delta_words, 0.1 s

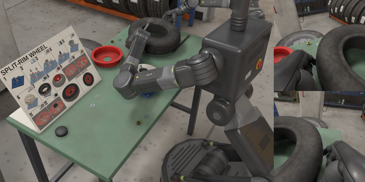R 179 893 1602, -34 84 -42, -78 0 63, 50, tips 4 4 124, 11 93 126, 6 44 66, -10 40 59, -21 40 53. L 8 895 1391, 32 85 42, 80 0 -61, 45, tips 3 -7 125, 12 -89 127, 6 -44 64, -10 -42 57, -22 -41 52. Base. Camera 940, 0 66 75, 100 0 0

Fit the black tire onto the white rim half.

R left 7 up 9 near 9 ccw 1 tipleft 1 open 5t511496501i504501500m500500501r500501499l500501500 L right 7 up 11 away 5 tipaway 1 cw 1 open 11t512508500i503495499m500501504r500501503l501501503 B500500500
